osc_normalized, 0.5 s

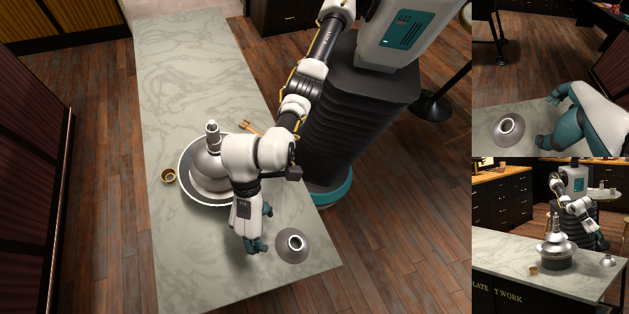R 697 -223 988, -10 38 -92, 99 3 -10, 64, tips 15 7 125, 24 86 126, 6 86 126, -10 40 66, -22 39 60. Base. Camera 819 -250 1537, -46 -17 -87, -33 94 -1

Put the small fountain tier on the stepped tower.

[0.001, 0.000, 0.000, 0.000, 0.000, 0.000, -0.34, 0.000, 0.000, 0.000, 0.000, 0.000, 0.000, 0.000, 0.000, 0.000, 0.000, 0.000, 0.000, 0.000, 0.000, 0.000, -0.216, -0.285, 0.139]
